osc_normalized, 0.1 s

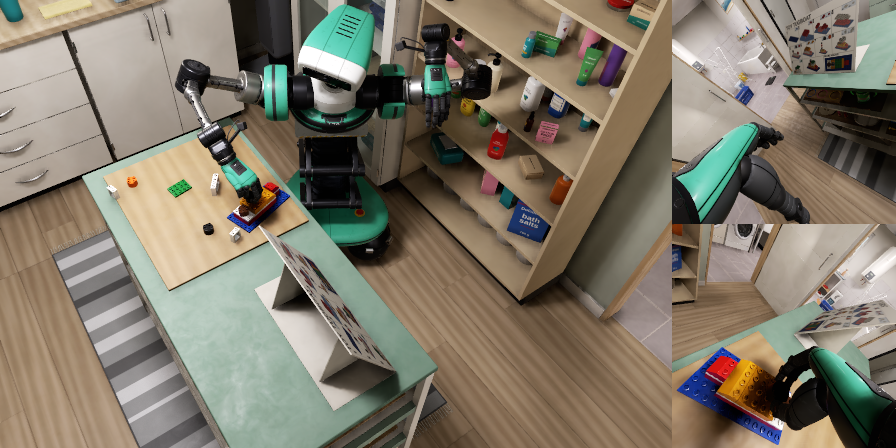R 573 -265 95, 0 1 -100, 66 75 1, 24, tips 15 26 124, 24 65 125, 6 65 125, -10 43 56, -22 42 51. L 421 276 276, 1 0 -100, -100 0 -1, 96, tips 15 12 123, 21 -106 124, 4 -106 125, -13 -107 122, -28 -104 102. Base. Camera 1761 -92 1412, -63 5 -78, 6 100 1

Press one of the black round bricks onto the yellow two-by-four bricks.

[-0.001, -0.001, -0.018, 0.000, 0.000, 0.000, 0.82, 0.000, 0.000, 0.000, 0.000, 0.000, 0.000, 0.000, 0.000, 0.000, 0.000, 0.000, 0.000, 0.000, 0.000, 0.000, 0.000, 0.000, 0.000, 0.000, 0.000, 0.000, -1.00, 0.000, 0.000, 0.000, 0.000, 0.000, 0.000, 0.000, 0.000, 0.000, 0.000, 0.000, 0.000, 0.000, 0.000, 0.000, 0.000, 0.000, 0.000]
